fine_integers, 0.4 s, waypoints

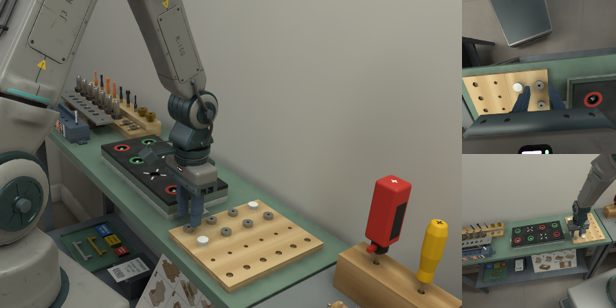R 433 17 53, 0 0 -100, 23 97 0, 36. Base. Camera -146 -526 552, 72 56 -42, 63 -77 6
43285,1684,5327,-3689,-31173,-41,3619,0,0,0

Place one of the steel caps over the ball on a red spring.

43379,1708,3256,-3682,-31165,-53,3619,1,0,-1
